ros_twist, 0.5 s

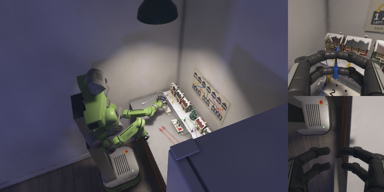R 292 -158 48, 0 0 -100, 100 0 0, 20, tips 19 -18 131, 18 18 131, -18 19 131, -18 -19 131. L 655 139 160, 86 50 -9, 50 -86 0, 0, tips 18 6 131, 18 -5 130, -18 -11 129, -18 11 129. Base. Camera 77 -1041 1532, 21 67 -71, 93 -36 -7

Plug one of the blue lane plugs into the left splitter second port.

right_twist: {linear: {x: 0.000, y: 0.000, z: 0.000}, angular: {x: 0.00, y: 0.00, z: 0.00}}
right_gripper: {position: 0.020}
right_thumb: {thumb_x: 0.000, thumb_y: 0.000, thumb_z: 0.000}
right_index: {index_x: 0.000, index_y: 0.000, index_z: 0.000}
right_middle: {middle_x: 0.000, middle_y: 0.000, middle_z: 0.000}
right_ring: {ring_x: 0.000, ring_y: 0.000, ring_z: 0.000}
left_twist: {linear: {x: 0.059, y: 0.025, z: -0.111}, angular: {x: 0.04, y: -0.10, z: 0.00}}
left_gripper: {position: 0.000}
left_thumb: {thumb_x: 0.000, thumb_y: 0.000, thumb_z: 0.000}
left_index: {index_x: 0.000, index_y: 0.000, index_z: 0.000}
left_middle: {middle_x: 0.000, middle_y: 0.000, middle_z: 0.000}
left_ring: {ring_x: 0.000, ring_y: 0.000, ring_z: 0.000}
cmd_vel: {linear: {x: 0.000, y: 0.000}, angular: {z: 0.000}}
